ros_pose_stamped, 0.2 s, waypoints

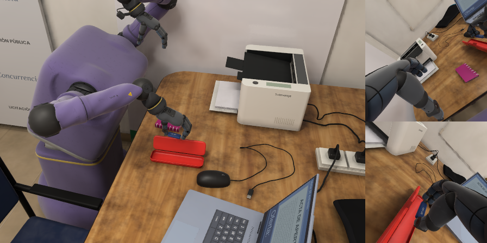R 573 -314 114, 1 0 -100, 100 0 1, 45, tips 17 9 106, 26 70 107, 7 70 107. L 413 -1 287, 0 0 -100, -100 0 0, 83, tips 17 11 104, 26 -92 107, 7 -92 107. Camera 761 -1156 844, -15 77 -62, 98 19 0
right_pose: {position: {x: 0.5730, y: -0.3140, z: 0.1139}, orientation: {x: 0.708, y: 0.706, z: 0.003, w: 0.001}}
right_gripper: {position: 0.0455}
right_thumb: {thumb_x: 0.0167, thumb_y: 0.0089, thumb_z: 0.1056}
right_index: {index_x: 0.0263, index_y: 0.0700, index_z: 0.1068}
right_middle: {middle_x: 0.0072, middle_y: 0.0700, middle_z: 0.1068}
left_pose: {position: {x: 0.4133, y: -0.0013, z: 0.2868}, orientation: {x: -0.707, y: 0.707, z: 0.002, w: 0.000}}
left_gripper: {position: 0.0826}
left_thumb: {thumb_x: 0.0168, thumb_y: 0.0108, thumb_z: 0.1042}
left_index: {index_x: 0.0263, index_y: -0.0918, index_z: 0.1066}
left_middle: {middle_x: 0.0072, middle_y: -0.0918, middle_z: 0.1066}

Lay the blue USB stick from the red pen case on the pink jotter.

right_pose: {position: {x: 0.5579, y: -0.2744, z: 0.1206}, orientation: {x: 0.708, y: 0.706, z: 0.002, w: 0.001}}
right_gripper: {position: 0.0305}
right_thumb: {thumb_x: 0.0174, thumb_y: 0.0190, thumb_z: 0.1048}
right_index: {index_x: 0.0263, index_y: 0.0612, index_z: 0.1053}
right_middle: {middle_x: 0.0072, middle_y: 0.0652, middle_z: 0.1063}
left_pose: {position: {x: 0.4135, y: -0.0014, z: 0.2866}, orientation: {x: -0.707, y: 0.707, z: 0.001, w: 0.000}}
